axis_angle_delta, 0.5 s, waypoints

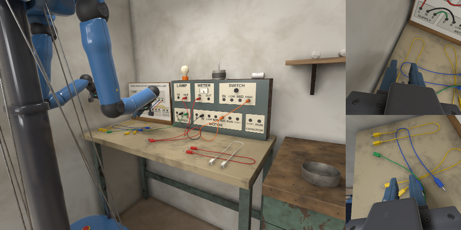R 445 7 122, 4 74 -67, 100 -5 1, 24. L 432 294 189, 66 16 -73, 23 -97 0, 26. Base. Camera -368 -896 373, 78 59 -22, 59 -80 -5

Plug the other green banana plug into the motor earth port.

right position: -4.5 9.9 -1.8; rotation: 0.00 0.00 1.00 34.6
left position: 0.0 0.0 0.0
base: 0.0 0.0 0.0
